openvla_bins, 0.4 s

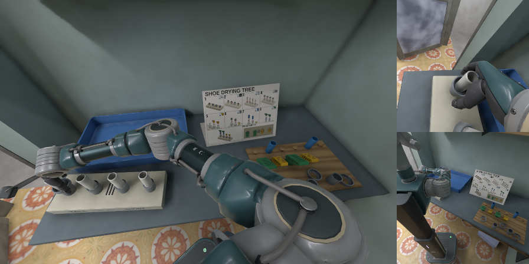R -528 206 548, -10 77 63, -89 -35 30, 74, tips 15 2 124, 24 91 126, 6 91 126, -10 42 63, -22 40 57. Base. Head -37 48. Camera 1476, 0 -67 -75

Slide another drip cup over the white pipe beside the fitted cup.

128 104 101 128 128 128 197 128 128 128 128 128 128 128 128 128 128 127 129 129 128 129 128 128 128 128 128
